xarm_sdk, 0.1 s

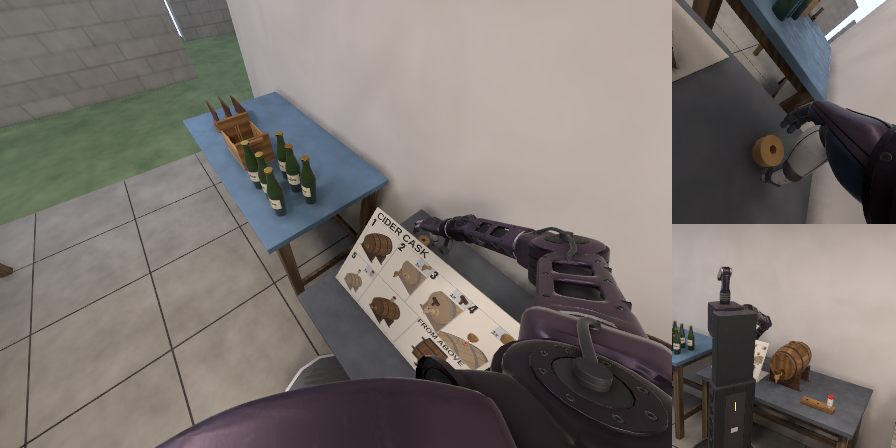R 505 -396 49, 6 -12 -99, 88 47 0, 62, tips 13 2 104, 20 76 105, 5 76 105, -8 34 56, -18 33 50. Base. Camera 123 -15 735, 58 -9 -81, -15 -99 0
arm.set_servo_cartesian([504.7, -396.3, 49.4, -179.9, 7.7, 118.2])
arm.set_gripper_position(650)
arm.move_thumb(12.7, 1.9, 104.3)
arm.move_index(19.5, 76.2, 105.2)
arm.move_middle(4.9, 76.1, 105.2)
arm.move_ring(-8.5, 33.8, 55.7)
arm.move_little(-18.0, 33.0, 50.0)
base.move(0.0, 0.0, 0.0)

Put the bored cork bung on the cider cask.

arm.set_servo_cartesian([505.3, -396.0, 33.5, -180.0, 7.8, 118.1])
arm.set_gripper_position(645)
arm.move_thumb(12.8, 2.1, 104.3)
arm.move_middle(4.8, 76.1, 105.0)
arm.move_ring(-8.6, 33.6, 54.9)
arm.move_little(-17.3, 33.2, 50.0)
base.move(-0.1, 0.0, 0.0)
